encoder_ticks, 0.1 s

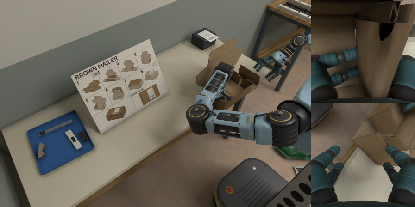R joints 35 95 -51 128 119 -46 -33, 382 -226 864, 19 64 -75, 59 54 61, 81, tips 19 -49 131, 19 48 131, -19 49 131, -19 -48 131. L joints 66 31 -79 104 66 -104 -19, 426 118 796, 0 20 -98, -1 98 20, 3, tips 19 6 108, 19 -13 107, -19 -13 107, -19 7 107. Torso joints 611. Base. Camera -35 801 1720, 53 -38 -75, -60 -80 -2
2448,3129,1468,3500,3398,1525,1676,81,19,-49,131,19,48,131,-19,49,131,-19,-48,131,2798,2400,1154,3236,2799,860,1827,3,19,6,108,19,-13,107,-19,-13,107,-19,7,107,611,0,0,2048

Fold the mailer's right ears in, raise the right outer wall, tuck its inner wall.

2425,3148,1377,3440,3573,1571,1314,81,19,-48,131,19,49,131,-19,49,131,-19,-48,131,2797,2397,1152,3233,2797,861,1827,0,19,-1,101,19,-3,100,-19,-3,101,-19,-6,95,611,0,0,2048
